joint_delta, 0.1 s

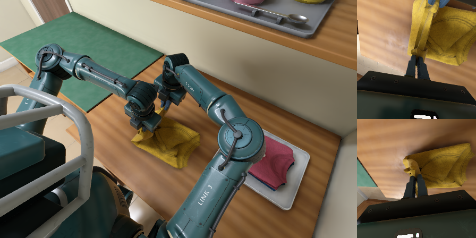R joints 116 12 -107 76 -53 76 62, 484 25 940, -6 24 -97, -7 -97 -23, 7. L joints 114 15 -92 107 108 -101 86, 363 41 939, 9 24 -97, -6 -97 -25, 7. Torso joints 250. Base. Camera 103 -256 1492, 51 30 -81, 49 -87 -1

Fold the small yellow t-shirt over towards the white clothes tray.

R500499500498500500500499 L499501500500500500499499 B499481499
